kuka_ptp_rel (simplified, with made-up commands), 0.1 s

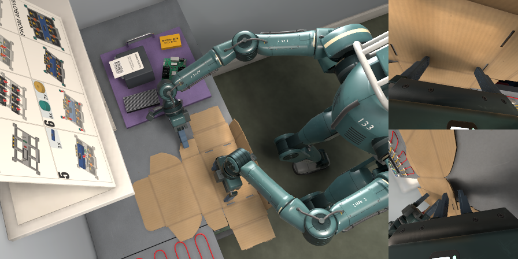R joints 85 25 -98 38 -39 76 -1, 620 -152 853, -4 70 -72, 5 -71 -70, 24. L joints 92 14 -100 81 -102 75 -108, 544 25 837, 26 1 -97, -4 100 0, 109. Torso joints 306. Base. Camera 688 388 2301, -7 -37 -93, -95 30 -4

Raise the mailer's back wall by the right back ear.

R: PTP_REL {A1 -0.12, A2 -0.54, A3 -0.64, A4 0.03, A5 0.73, A6 -0.70, A7 0.00}
R: GRIP(21.2)
L: PTP_REL {A1 -0.15, A2 -0.03, A3 -0.09, A4 -0.06, A5 -0.12, A6 -0.14, A7 0.03}
L: GRIP(110.0)
SET_torso({t1 1.6})
